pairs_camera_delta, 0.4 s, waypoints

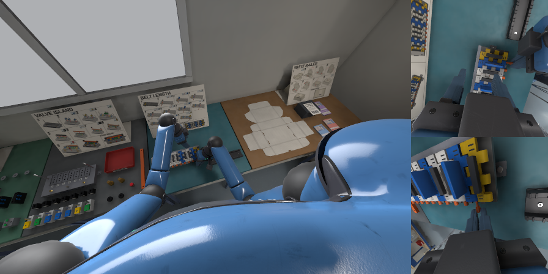R -42 161 841, -41 58 71, 87 1 49, 6. L -114 28 812, 26 44 86, 28 82 -51, 54. Base. Camera 848, 0 -53 -85

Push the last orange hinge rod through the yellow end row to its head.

R: position x=-4 y=-11 z=+7 rotation rx=+0.0 ry=+0.1 rz=+0.0 grip=+10 | L: position x=+0 y=+0 z=+0 rotation rx=-0.1 ry=+0.1 rz=+0.0
